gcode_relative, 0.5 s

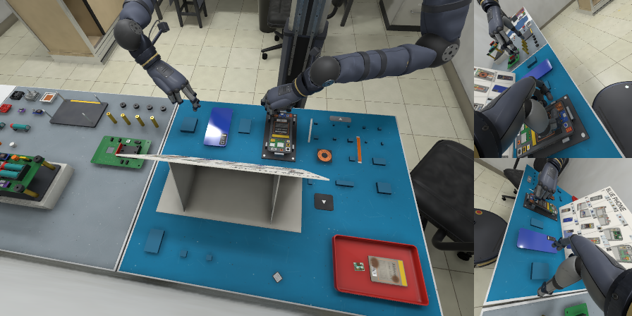R 353 -332 112, 0 1 -100, 30 96 1, 94, tips 15 -8 124, 24 101 126, 6 102 125, -10 40 66, -21 39 60. L 277 -35 50, -7 -1 -100, -12 99 0, 10, tips 17 -29 107, 17 -65 108, 6 -43 74, -10 -40 66, -21 -39 59. Base. Camera 804 9 649, -46 -18 -87, -27 96 -5

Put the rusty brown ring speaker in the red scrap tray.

T1 G91 G1 X0.0 Y0.0 Z0.0 A0.0 B0.0 C0.0 S94.6
T2 G91 G1 X0.7 Y-2.5 Z-28.0 A0.0 B0.0 C0.0 S10.3
